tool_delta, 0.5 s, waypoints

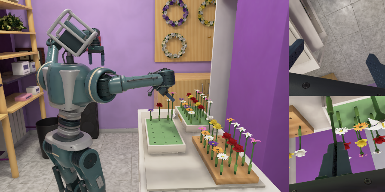R 187 399 1364, 71 70 2, -4 1 100, 3. L -340 175 1526, 0 100 0, -83 0 56, 110. Base. Camera 639, 0 26 96, 100 0 0

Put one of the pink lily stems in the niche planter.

R517507496500500500497 L500499499 B500500500
